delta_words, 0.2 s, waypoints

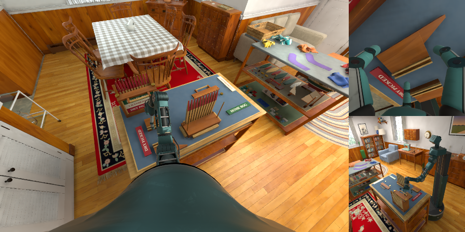R -126 660 465, 0 100 0, 80 0 -60, 128, tips 0 -73 153, 63 36 153, -63 36 153. Base. Camera 1583, 0 81 59, 100 0 0

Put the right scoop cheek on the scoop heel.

R right 1 down 8 tipaway 0 open 1t500499500i500500500m500500500
